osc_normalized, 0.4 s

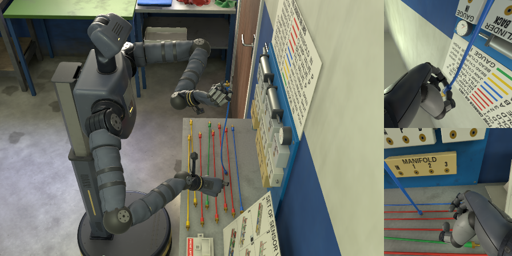R 487 -172 910, 15 64 -76, 97 -23 0, 14, tips 17 27 106, 17 68 108, 6 43 74, -10 40 66, -22 40 59. L 515 -76 1347, 73 30 62, -38 93 0, 2, tips 18 -34 106, 18 -58 108, 7 -45 63, -10 -44 55, -22 -42 50. Base. Camera 407 -1213 2197, -2 73 -68, 100 4 1

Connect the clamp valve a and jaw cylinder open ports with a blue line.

[0.026, 0.043, -0.030, 0.039, -0.051, 0.062, 0.72, 0.000, 0.000, 0.000, 0.000, 0.000, 0.000, 0.000, 0.000, 0.000, 0.000, 0.000, 0.000, 0.000, 0.000, 0.000, 0.000, 0.000, 0.000, 0.000, 0.000, 0.000, 1.00, 0.000, 0.000, 0.000, 0.000, 0.000, 0.000, 0.000, 0.000, 0.000, 0.000, 0.000, 0.000, 0.000, 0.000, 0.000, 0.000, 0.000, 0.000]
